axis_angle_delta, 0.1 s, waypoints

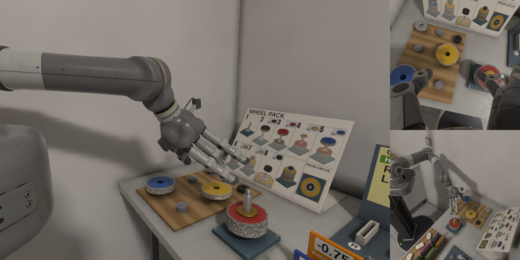R 575 -118 153, 49 -32 -81, -47 -88 7, 105, tips 0 -65 177, 30 124 157, 0 63 178, -30 125 157. Base. Camera 10 -256 374, 94 26 -21, 27 -96 1

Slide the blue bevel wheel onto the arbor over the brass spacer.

position: 2.4 4.9 -0.7; rotation: 0.20 0.42 0.88 6.8; gripper: 10.7; thumb: 0.0 -0.2 -0.1; index: 0.0 0.0 0.0; middle: 0.0 0.2 0.0; ring: 0.0 0.0 0.0
base: 0.0 0.0 0.0
